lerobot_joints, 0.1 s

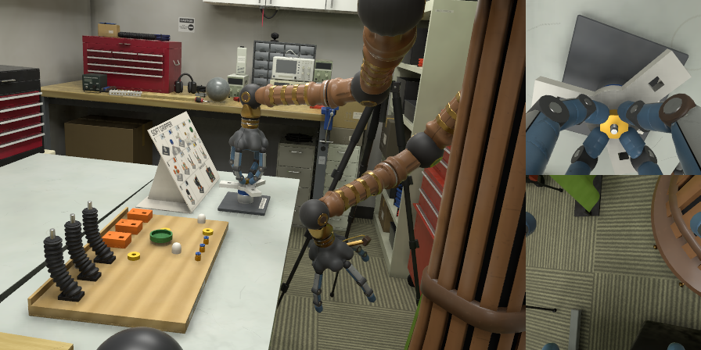R joints 4 36 -106 79 35 -103 -6, 361 16 620, 5 -52 -86, -13 85 -52, 195, tips 0 -110 179, 109 0 179, 0 109 179, -109 0 179. L joints -46 65 92 74 -66 -81 88, 766 144 839, 0 0 -100, 46 -89 0, 22, tips 0 20 178, 19 0 177, -1 -21 178, -22 0 178. Torso joints 415. Base. Camera -601 907 1311, 82 -50 -28, -50 -86 7
{"right_j1.pos": 4.4, "right_j2.pos": 35.8, "right_j3.pos": -106.0, "right_j4.pos": 79.3, "right_j5.pos": 34.5, "right_j6.pos": -103.2, "right_j7.pos": -6.0, "right_grip.pos": 100, "right_thumb_x.pos": 0.0, "right_thumb_y.pos": -109.6, "right_thumb_z.pos": 178.9, "right_index_x.pos": 109.4, "right_index_y.pos": 0.0, "right_index_z.pos": 179.0, "right_middle_x.pos": 0.0, "right_middle_y.pos": 109.4, "right_middle_z.pos": 179.0, "right_ring_x.pos": -109.4, "right_ring_y.pos": 0.0, "right_ring_z.pos": 179.0, "left_j1.pos": -46.4, "left_j2.pos": 65.1, "left_j3.pos": 92.0, "left_j4.pos": 73.7, "left_j5.pos": -66.5, "left_j6.pos": -81.2, "left_j7.pos": 87.6, "left_grip.pos": 11, "left_thumb_x.pos": 0.0, "left_thumb_y.pos": 20.0, "left_thumb_z.pos": 178.2, "left_index_x.pos": 19.0, "left_index_y.pos": -0.5, "left_index_z.pos": 177.0, "left_middle_x.pos": -0.7, "left_middle_y.pos": -21.2, "left_middle_z.pos": 177.9, "left_ring_x.pos": -22.2, "left_ring_y.pos": 0.4, "left_ring_z.pos": 177.8, "t1.pos": 414.7, "forward.pos": 0.0, "left.pos": 0.0, "turn_left.pos": 0.0}

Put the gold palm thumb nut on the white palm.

{"right_j1.pos": 4.3, "right_j2.pos": 35.8, "right_j3.pos": -105.9, "right_j4.pos": 79.2, "right_j5.pos": 34.5, "right_j6.pos": -103.2, "right_j7.pos": -6.0, "right_grip.pos": 100, "right_thumb_x.pos": 0.0, "right_thumb_y.pos": -109.6, "right_thumb_z.pos": 178.9, "right_index_x.pos": 109.4, "right_index_y.pos": 0.0, "right_index_z.pos": 179.0, "right_middle_x.pos": 0.0, "right_middle_y.pos": 109.4, "right_middle_z.pos": 179.0, "right_ring_x.pos": -109.4, "right_ring_y.pos": 0.0, "right_ring_z.pos": 179.0, "left_j1.pos": -46.4, "left_j2.pos": 62.5, "left_j3.pos": 88.7, "left_j4.pos": 74.0, "left_j5.pos": -62.7, "left_j6.pos": -83.6, "left_j7.pos": 63.8, "left_grip.pos": 3, "left_thumb_x.pos": 0.0, "left_thumb_y.pos": 3.8, "left_thumb_z.pos": 169.1, "left_index_x.pos": -4.7, "left_index_y.pos": 0.6, "left_index_z.pos": 162.1, "left_middle_x.pos": 0.4, "left_middle_y.pos": 1.7, "left_middle_z.pos": 164.8, "left_ring_x.pos": -0.9, "left_ring_y.pos": 0.7, "left_ring_z.pos": 165.7, "t1.pos": 414.7, "forward.pos": 0.0, "left.pos": 0.0, "turn_left.pos": 0.0}
